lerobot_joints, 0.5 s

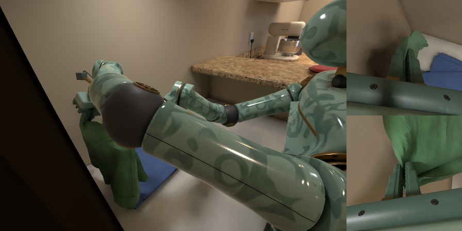R joints 73 -12 -49 87 59 -78 104, 553 231 300, 43 79 -44, 6 -52 -85, 7. L joints 128 19 -120 59 107 -81 59, 757 249 306, 56 30 -77, 2 -94 -35, 7. Torso joints 225. Base. Camera 224 445 591, 51 -69 -52, -82 -57 -6
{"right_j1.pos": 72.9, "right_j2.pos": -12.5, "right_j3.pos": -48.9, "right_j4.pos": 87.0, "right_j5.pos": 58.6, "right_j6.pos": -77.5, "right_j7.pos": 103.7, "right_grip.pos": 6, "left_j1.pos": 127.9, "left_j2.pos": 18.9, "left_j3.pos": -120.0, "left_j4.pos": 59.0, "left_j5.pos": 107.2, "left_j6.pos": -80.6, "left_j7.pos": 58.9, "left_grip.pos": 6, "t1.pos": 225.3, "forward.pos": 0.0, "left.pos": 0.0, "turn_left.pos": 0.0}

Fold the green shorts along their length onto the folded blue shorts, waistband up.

{"right_j1.pos": 74.4, "right_j2.pos": -14.4, "right_j3.pos": -53.0, "right_j4.pos": 78.8, "right_j5.pos": 53.5, "right_j6.pos": -60.5, "right_j7.pos": 106.8, "right_grip.pos": 5, "left_j1.pos": 126.1, "left_j2.pos": 20.0, "left_j3.pos": -118.0, "left_j4.pos": 55.6, "left_j5.pos": 106.1, "left_j6.pos": -77.8, "left_j7.pos": 47.6, "left_grip.pos": 4, "t1.pos": 225.2, "forward.pos": 0.0, "left.pos": 0.0, "turn_left.pos": 0.0}
